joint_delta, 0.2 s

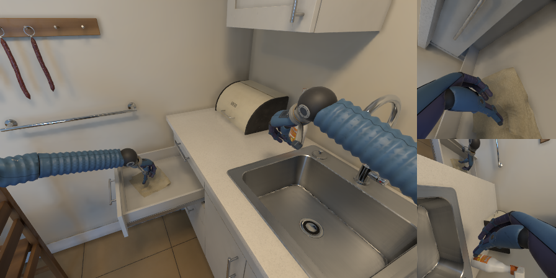R joints 110 43 -85 90 81 -59 -22, 909 -205 1087, 47 -24 -85, 45 89 0, 18, tips 15 25 144, 23 58 142, 6 58 142, -11 58 138. L joints 98 50 -111 77 68 -39 36, 925 459 682, 0 10 -100, -100 8 0, 45, tips 15 -11 144, 23 -72 142, 6 -72 142, -11 -73 138. Torso joints 246. Camera 241 -167 1457, 80 31 -51, 36 -93 0

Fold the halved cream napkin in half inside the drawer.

R499500500500500500500499t499499500i500500500m500500500r500500500 L501509498512559532379502t500501500i500499500m500499500r500500500
